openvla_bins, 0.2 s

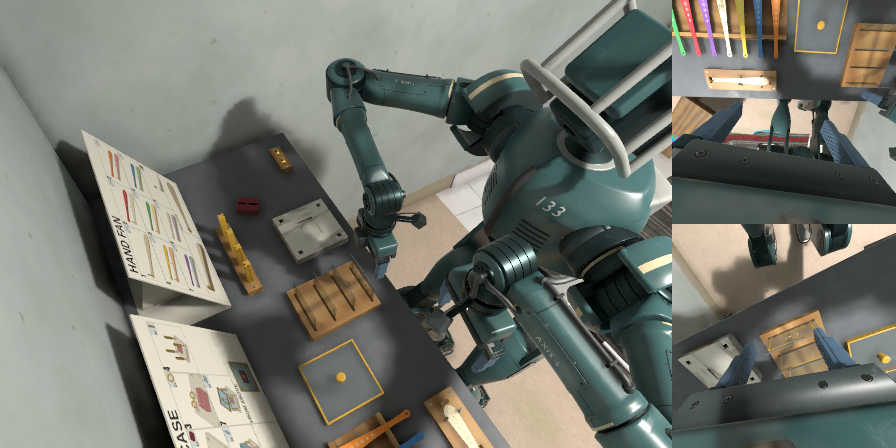R 80 75 1035, -4 59 81, 32 77 -55, 80. L 203 173 749, -4 59 81, -32 -77 55, 110. Base. Camera 1768, 4 -59 -81

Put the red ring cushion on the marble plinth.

120 121 128 128 130 131 185 128 128 128 128 128 128 255 128 128 128
